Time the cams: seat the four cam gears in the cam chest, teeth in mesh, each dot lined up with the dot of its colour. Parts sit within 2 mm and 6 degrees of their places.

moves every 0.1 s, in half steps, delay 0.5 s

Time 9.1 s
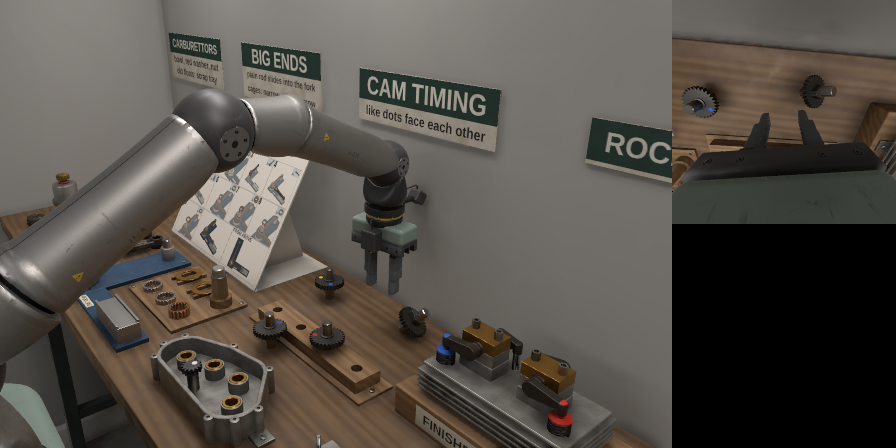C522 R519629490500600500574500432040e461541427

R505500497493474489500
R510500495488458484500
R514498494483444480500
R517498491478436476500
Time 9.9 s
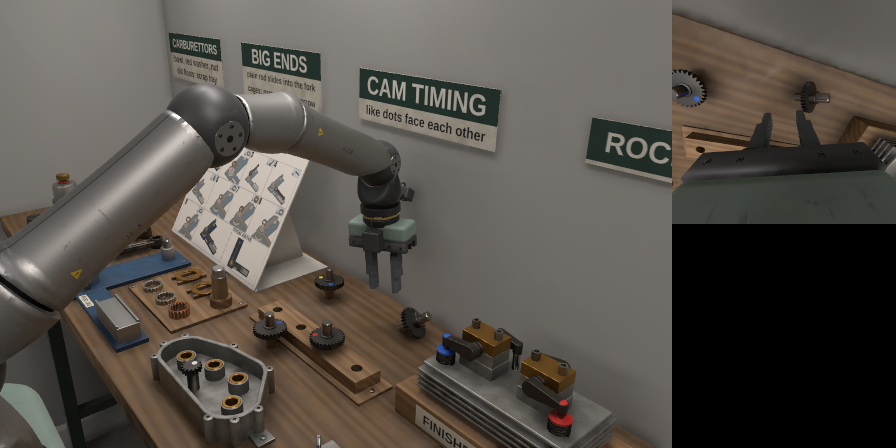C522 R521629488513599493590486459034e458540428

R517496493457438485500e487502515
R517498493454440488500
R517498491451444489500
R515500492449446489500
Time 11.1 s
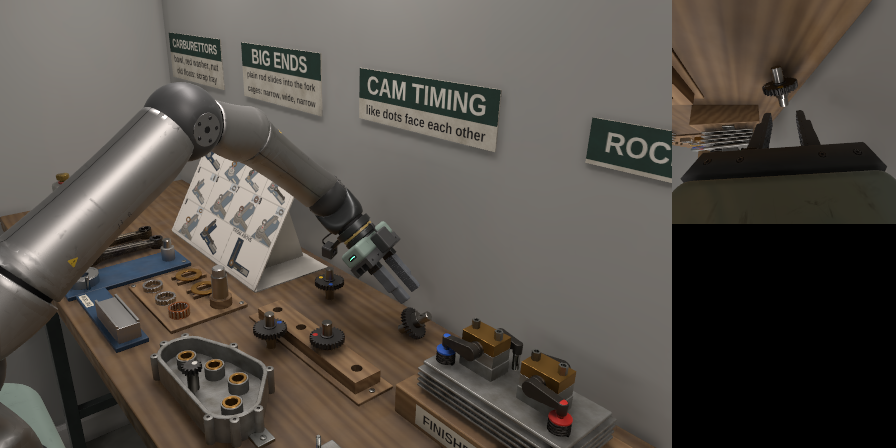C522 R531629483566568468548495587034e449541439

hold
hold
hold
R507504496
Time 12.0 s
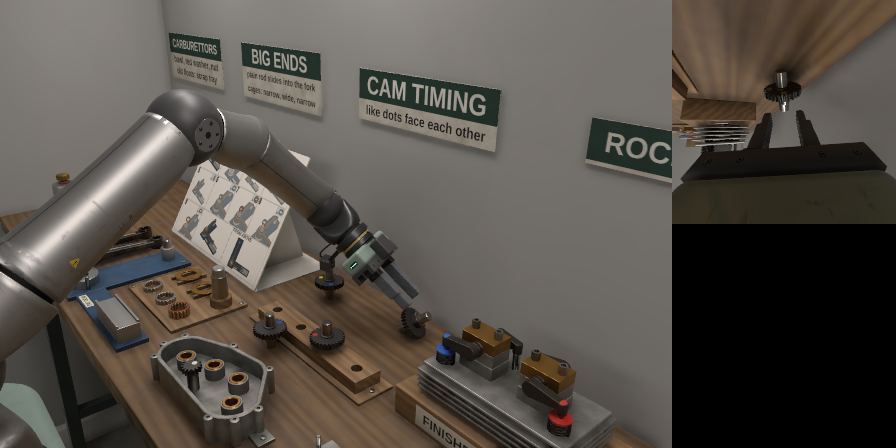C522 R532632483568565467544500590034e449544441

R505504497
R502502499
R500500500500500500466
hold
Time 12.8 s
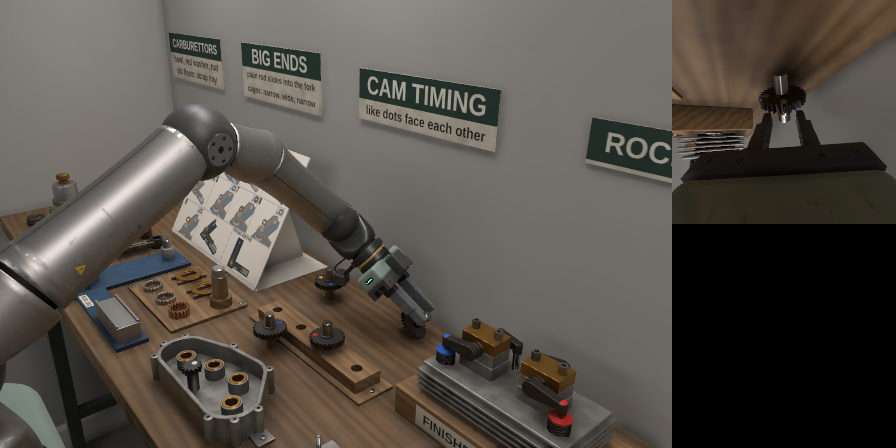C522 R538638480568565466545500589034e453549441

R500490500
R500478500
R500450500
R498432499501500502500
R494434498507500512500
R489452496512500522500
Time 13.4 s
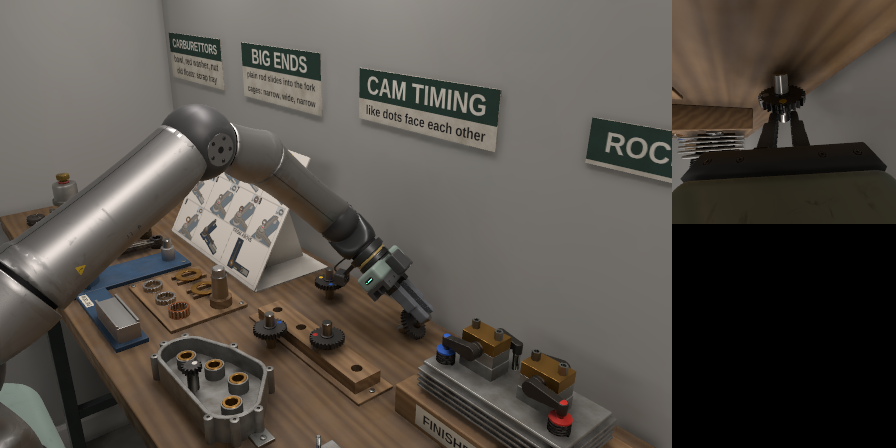C522 R538638480568565466545500589017e452548441

R481476494522500538500
R471496493532500554500
R467504492537500564500
R464504495540500569500
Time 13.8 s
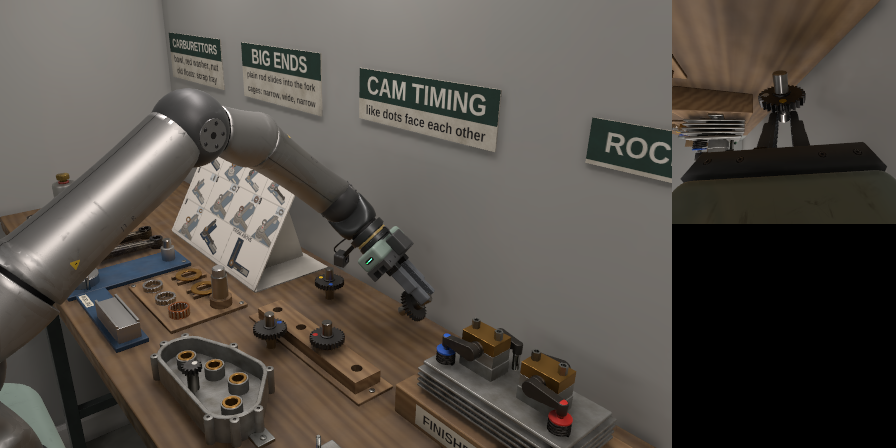C522 R538627480567567467545500589017e451543438

R461504496540498569500
R462502495538498566500
R466506496536500561500
R472516496530500553500
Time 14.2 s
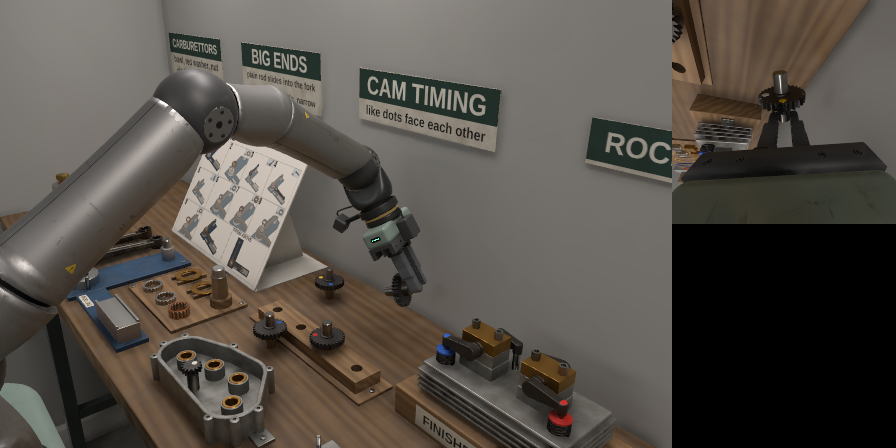C522 R532623478534593485545498589017e459535421

R480540498520500537500
R488564498513500521500e535554481
R494574500505500510500e526548491
R498570499
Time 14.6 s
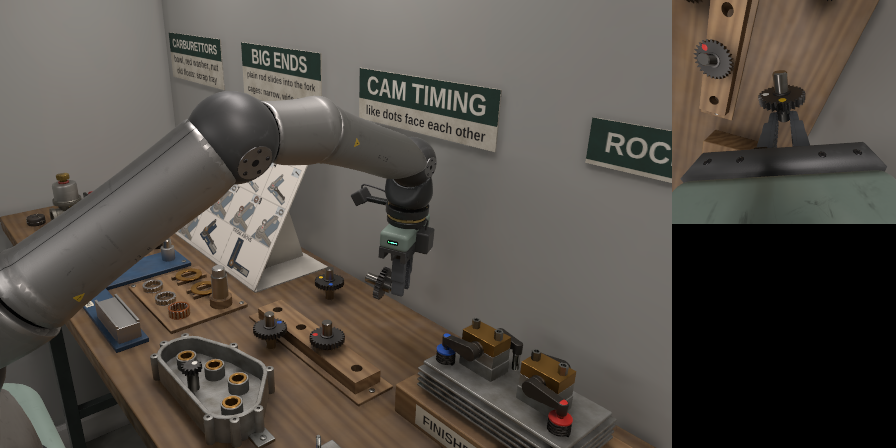C522 R524624477486598513546495589017e473542406

R498558499
R498542499
R501522498
R500510500
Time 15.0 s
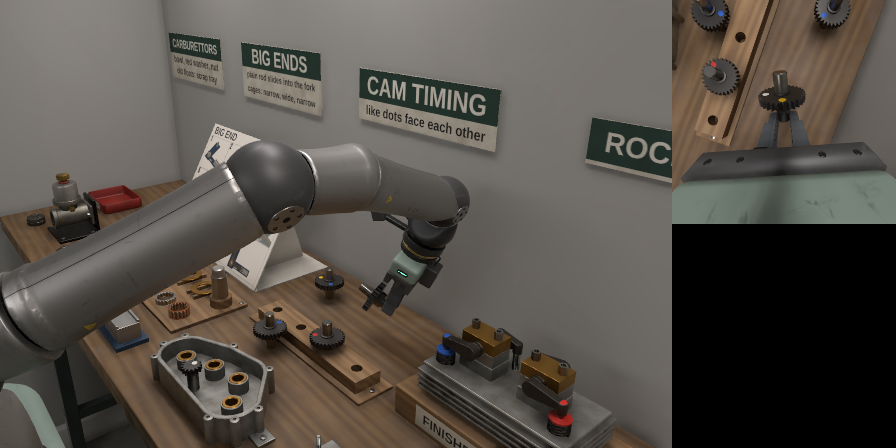C522 R521636477468592522547495588017e481553401

hold
hold
hold
R501498498
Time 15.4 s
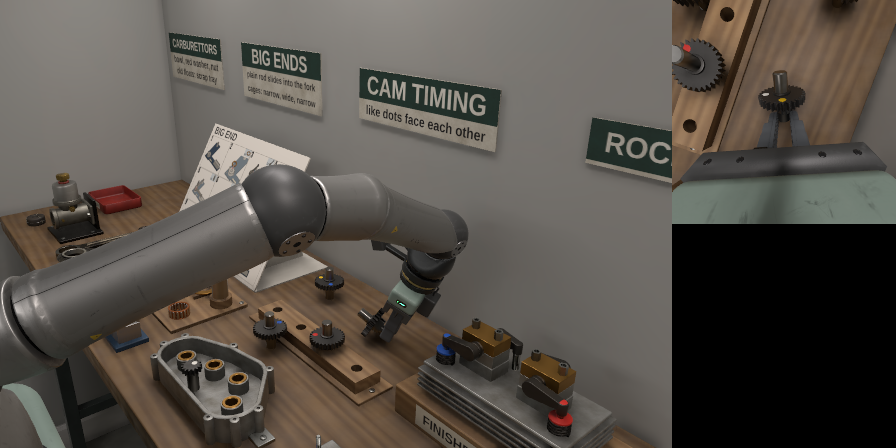C522 R521646477468592522547495588017e482558402

R501502498
R500506500
R500506500
R500508500
hold
R500498500500500500500
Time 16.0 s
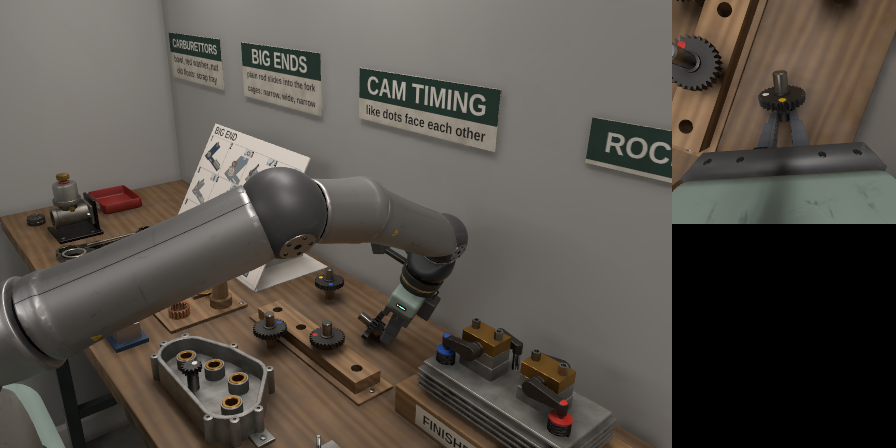C522 R521647477468592522547495588017e483559402

hold
hold
hold
hold
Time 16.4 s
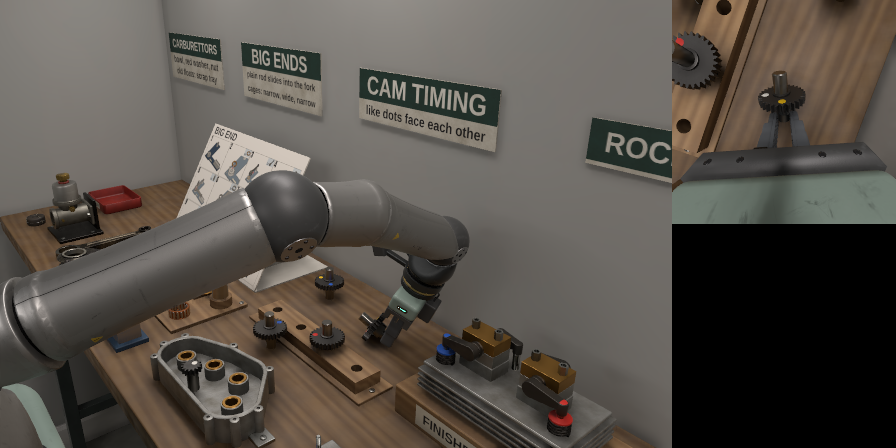C522 R521648477467592523547495588017e483559402

hold
R499500502500500500510
R499500502500500500506
hold
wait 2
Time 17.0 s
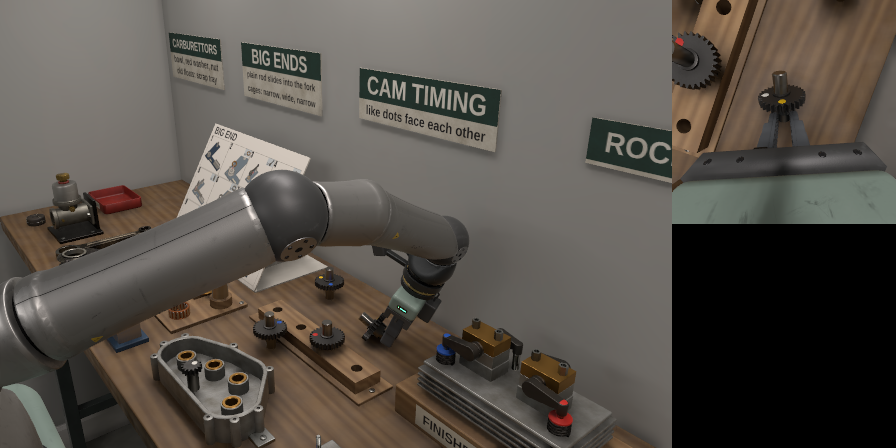C522 R521648477467592523547495588017e483559402

R501496498
R503490497
R508476494
R513462491
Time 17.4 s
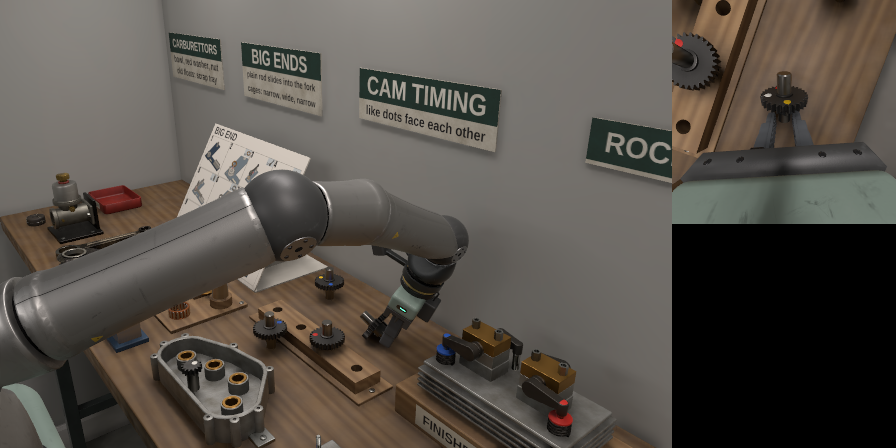C522 R521648477467592523547495588023e483559402

R516458490
R513460491
R508474494
R506486495
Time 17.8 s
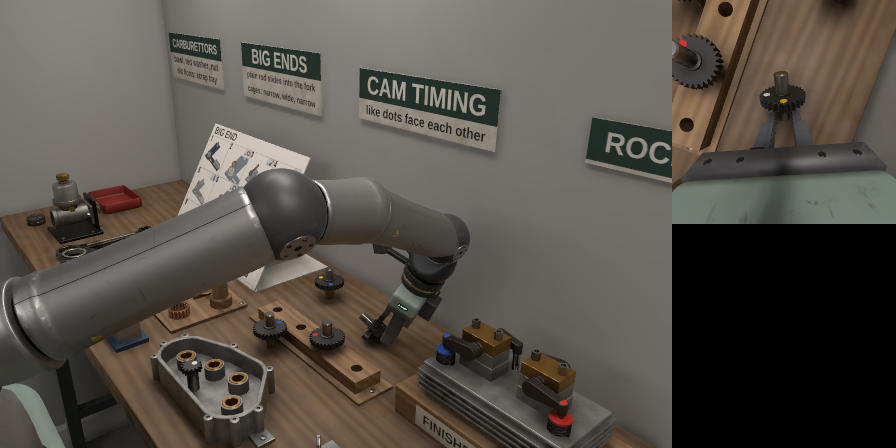C522 R522645476467592523547495588023e483558402

hold
hold
hold
R500500500
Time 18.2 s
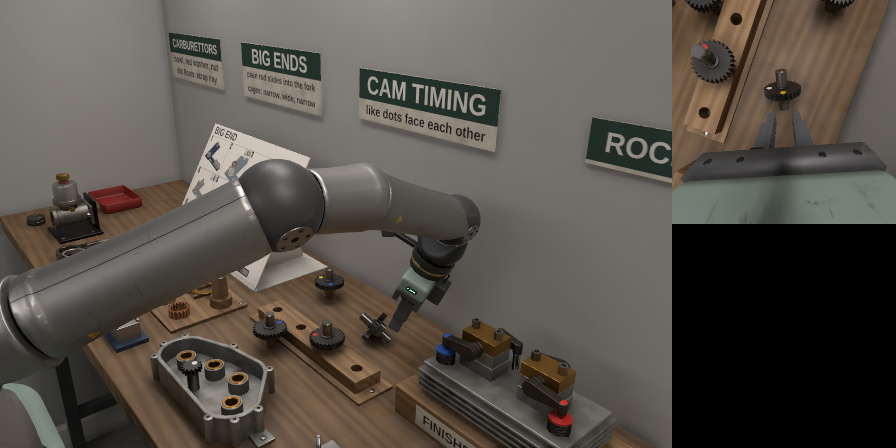C522 R524637474468592523547495588023e482556401

hold
hold
hold
hold
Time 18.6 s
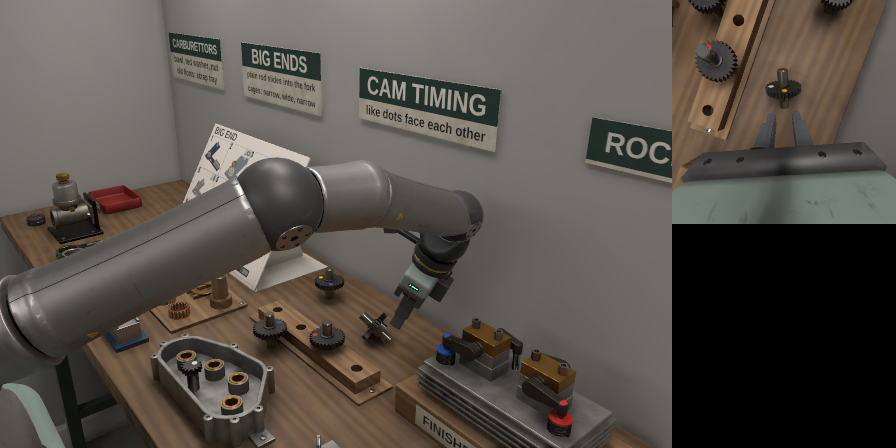C522 R525636474467592523547495588023e482555401

hold
hold
R500498500500500500518
R500494500
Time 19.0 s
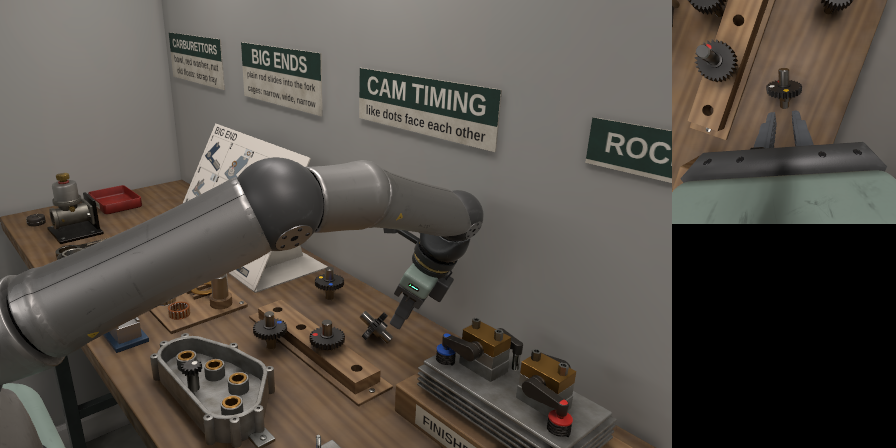C522 R525636474467592523547495588023e482555401

R499488502499500498500
R497482503495500494500
R488484507491500483500
R478490512482502469500
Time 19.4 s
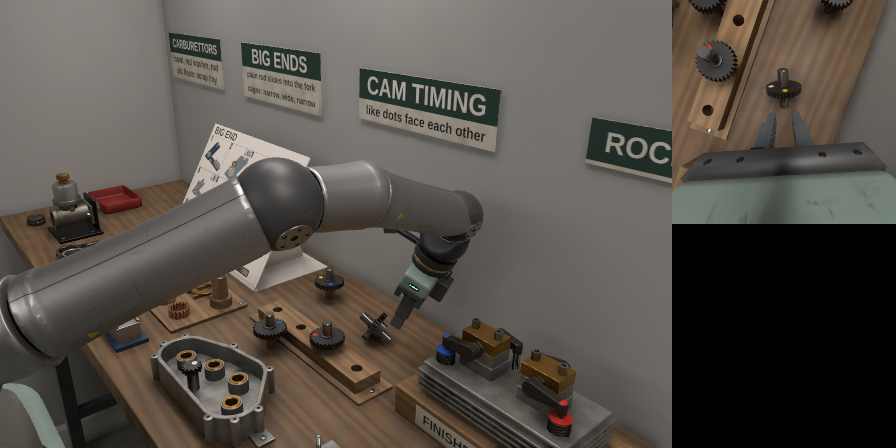C522 R525636474467592523547495588023e482555401

R465494519472502454500
R459500523464500441500
R455500524461500436500
R455498524462502434500
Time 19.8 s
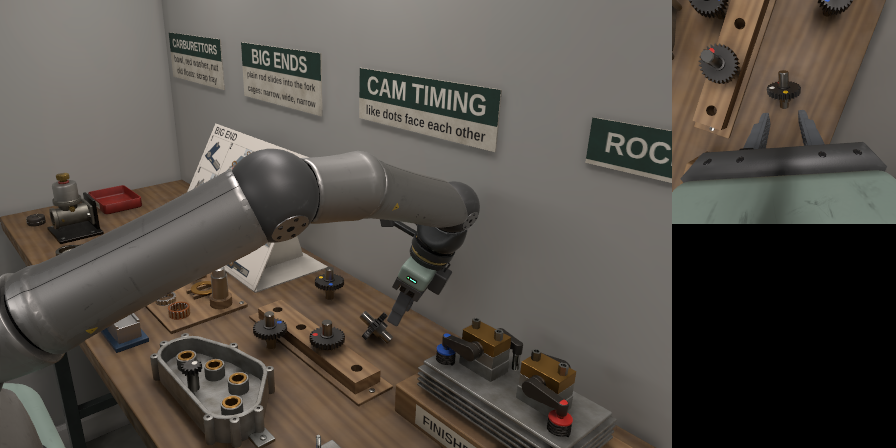C522 R524633475474595519547495588041e479550402

R459498523464502439500
R464498522468500446500
R474500515476500461500
R484502510485500474500
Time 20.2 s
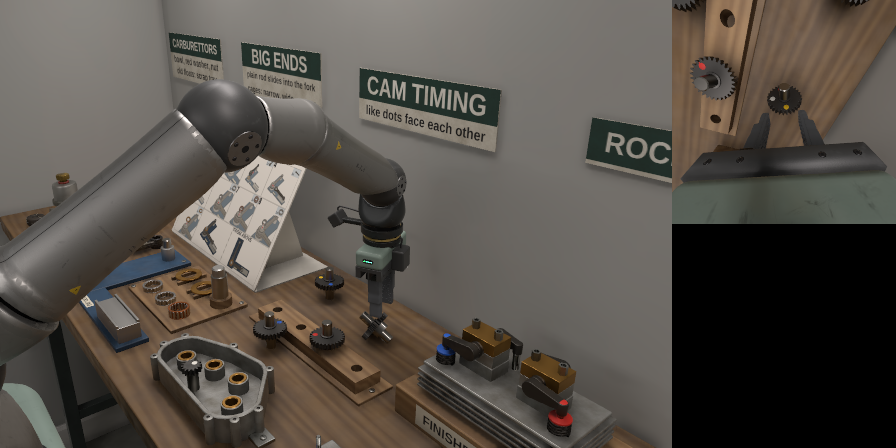C522 R516633479508600498546498589041e467536411

R494504505
R498504501
R501504498500502500500
hold
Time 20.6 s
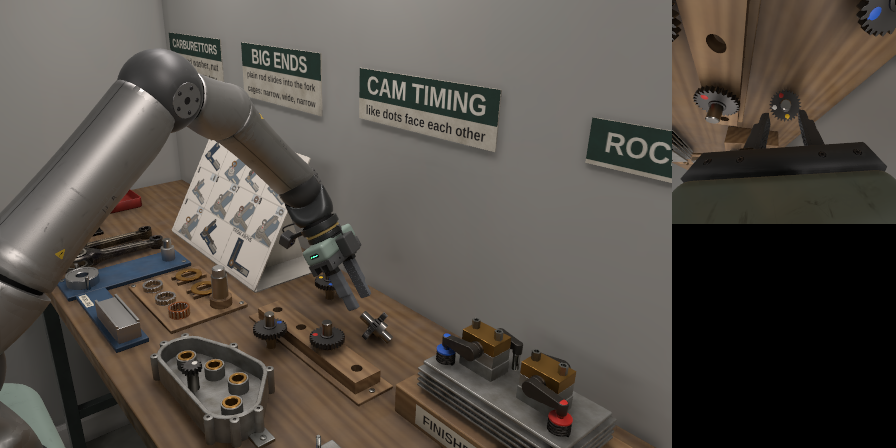C522 R508633484549584476546500589041e445530431

hold
hold
hold
R504508499500502500500
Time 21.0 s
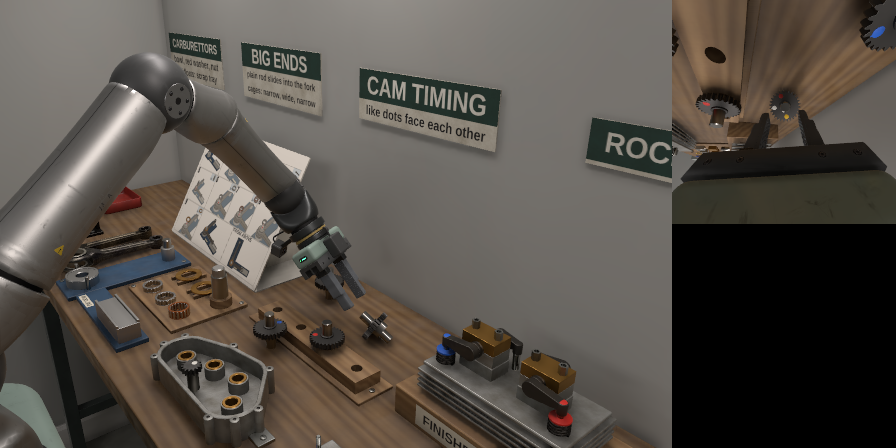C522 R506633484555579472546500589041e441532437

R511518497500504500500
R521530492500506500500
R524536489500506500500
R519530491
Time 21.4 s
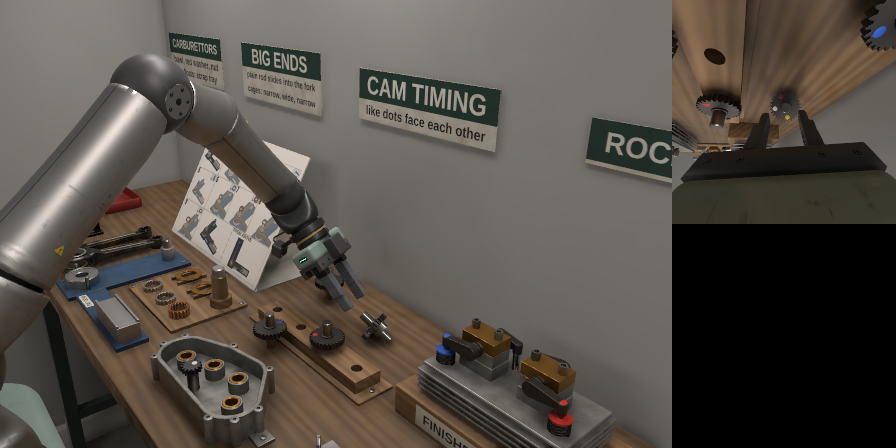C522 R506633484555579471546500589041e441532437

R512516495
R503506497
hold
hold
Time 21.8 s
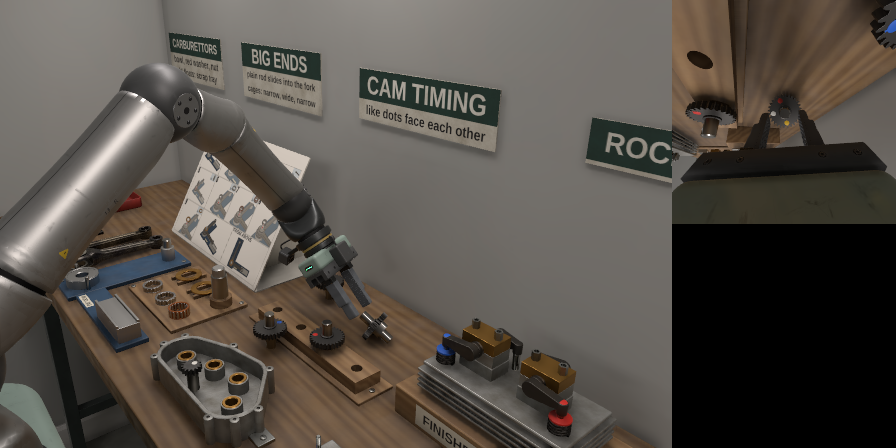C522 R510638483554579470549500587041e443535439

R500500500500500500460
hold
hold
hold
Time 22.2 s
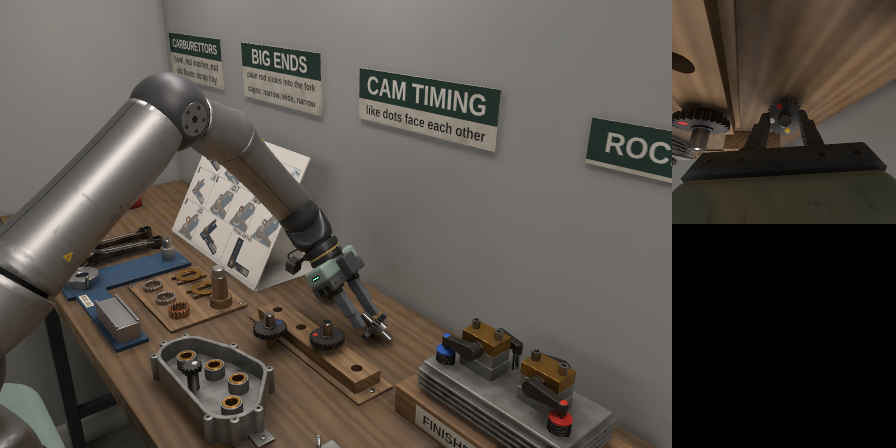C522 R512642482553579469550500587041e445538440

hold
hold
R500486500
R500468500
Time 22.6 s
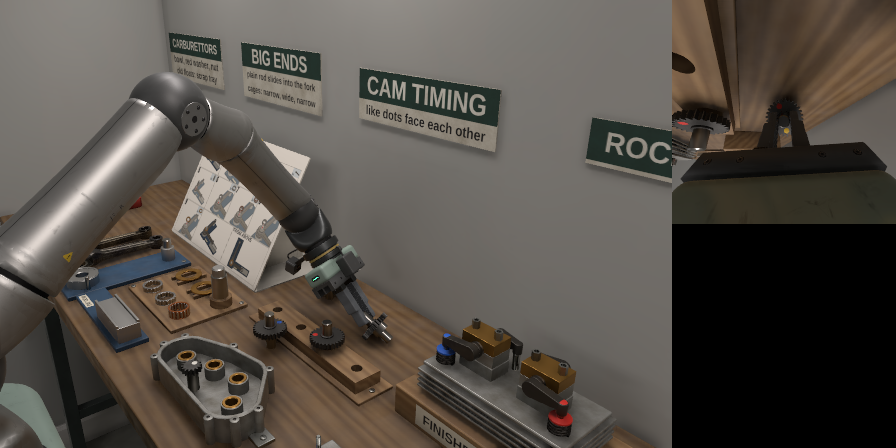C522 R512642482553579469550500587017e445538440

R500436500
R496410499
R483402493503502503500
R465414483510504509500
R439442467519506520500
R412472452526508531500
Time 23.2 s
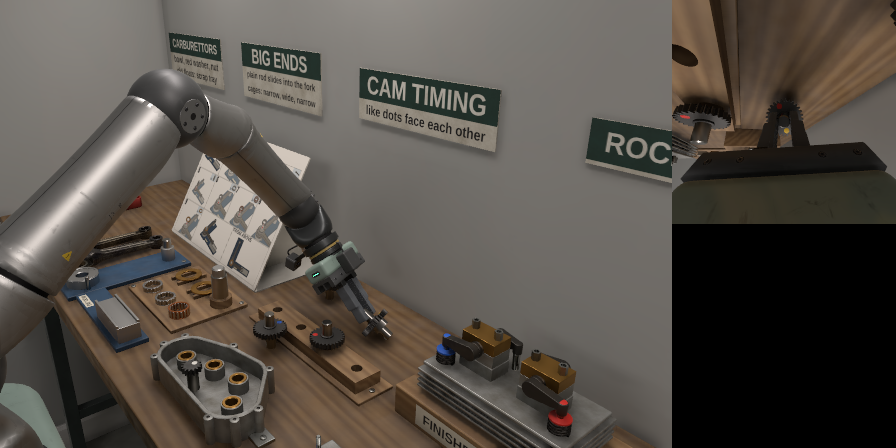C522 R512637482553579469550500587017e443534437

R396492445531510535500
R385500444532512539500
R384502443531512541500
R384502441531512541500
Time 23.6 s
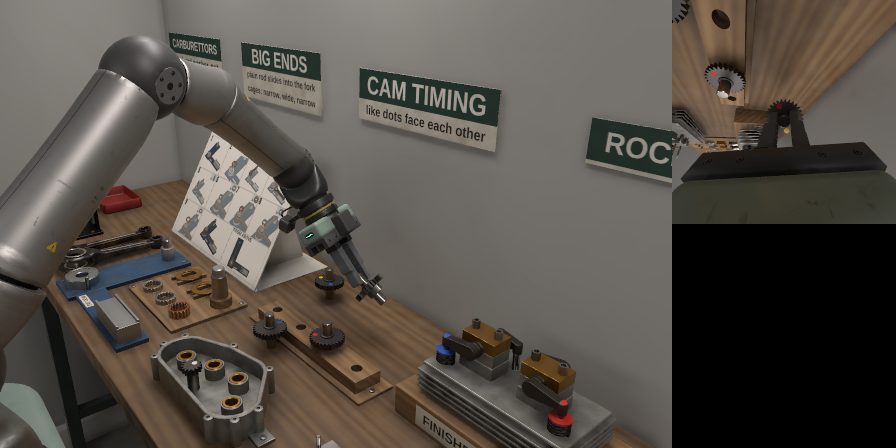C522 R506618479548584473552498586017e438521425

R384502441531512543500
R387504444529512542500
R402514451524512537500
R422524461518508531500
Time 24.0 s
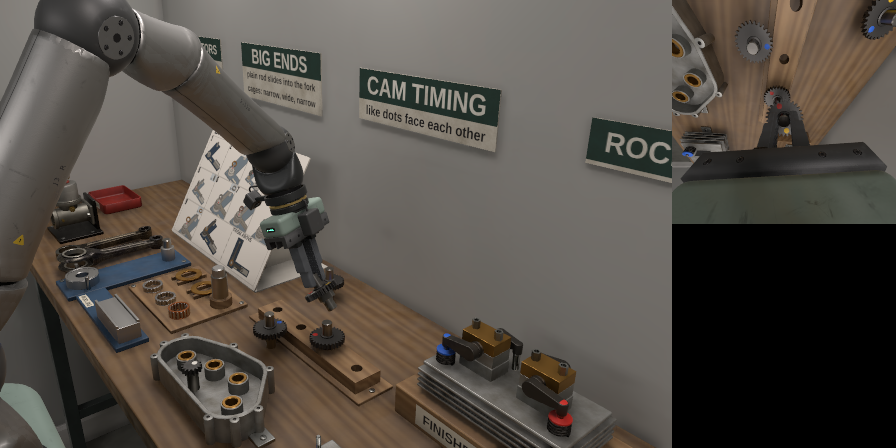C522 R483616467521597492559494580017e431507405

R451530475511504520500
R475532486507504512500
R489528495
R498520499
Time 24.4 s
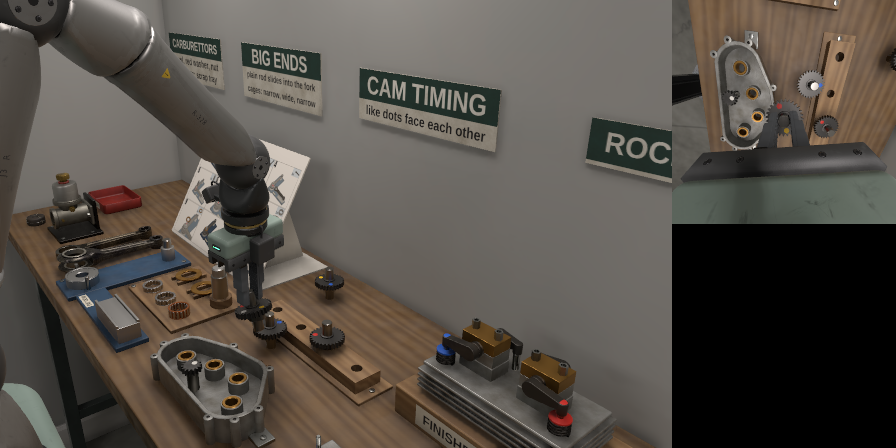C522 R460617456494599512567495574017e423501392

R498510499
R501504498
hold
R500498500
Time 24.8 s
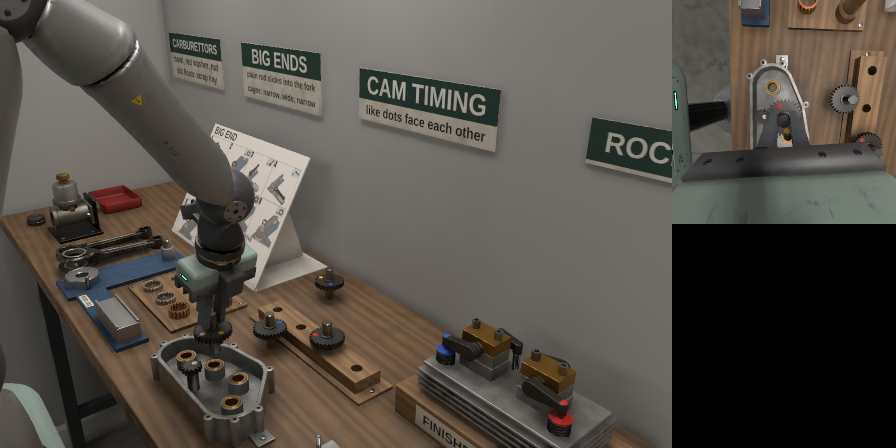C522 R448624450478595523571500570017e425501388

hold
hold
R500500500
R500504500500498500500
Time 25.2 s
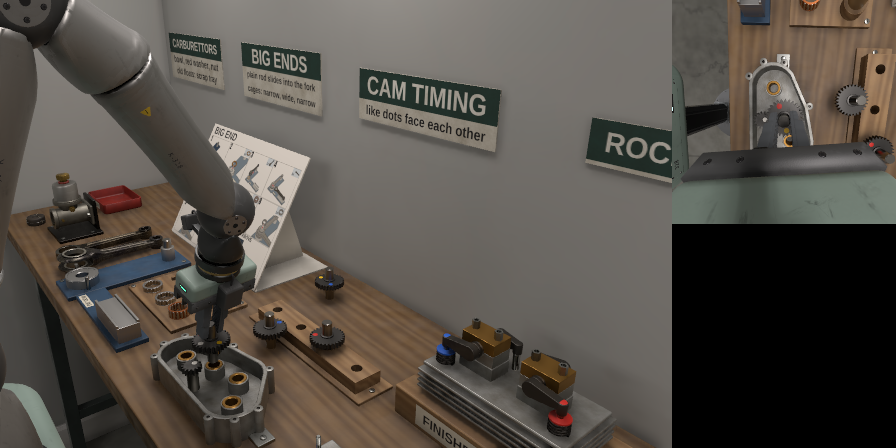C522 R448626450478595522571500570017e426502389

R500508500500496500500
R500508500
R500508500
R500510500
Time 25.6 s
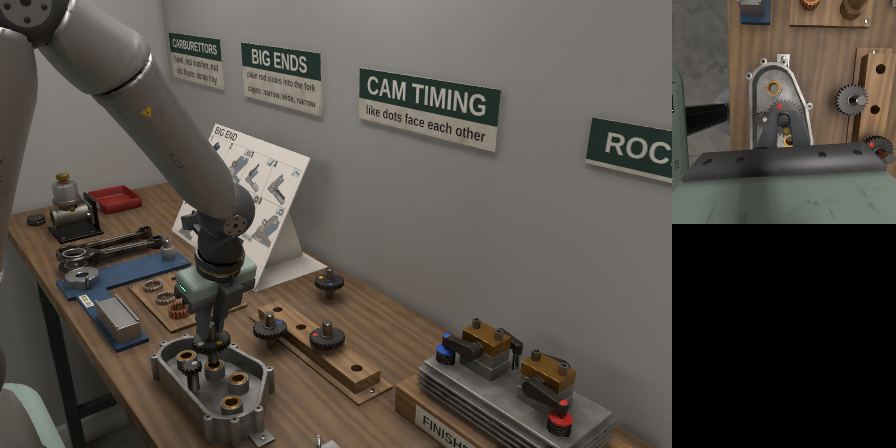C522 R448626450478595522571500570017e426502389

R500512500
R500510500
R500508500
R500508500
